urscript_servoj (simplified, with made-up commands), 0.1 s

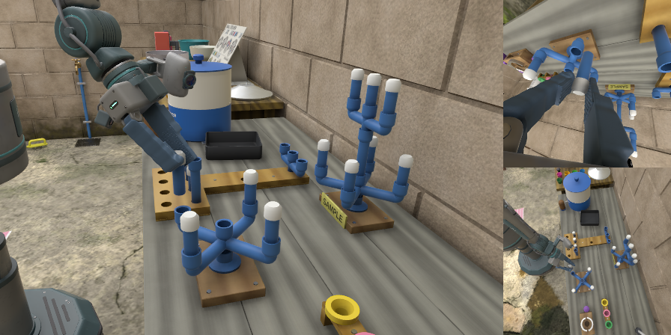R joints 62 47 111 -13 -19 7, 353 -579 170, 36 -53 -77, 83 56 0, 22. Torso joints 261. Camera 100 -1097 401, 56 73 -40, 80 -60 2
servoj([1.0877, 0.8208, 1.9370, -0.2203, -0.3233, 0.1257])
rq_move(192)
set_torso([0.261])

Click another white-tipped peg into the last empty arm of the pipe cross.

servoj([1.1134, 0.8486, 1.8747, -0.2252, -0.2906, 0.1349])
rq_move(254)
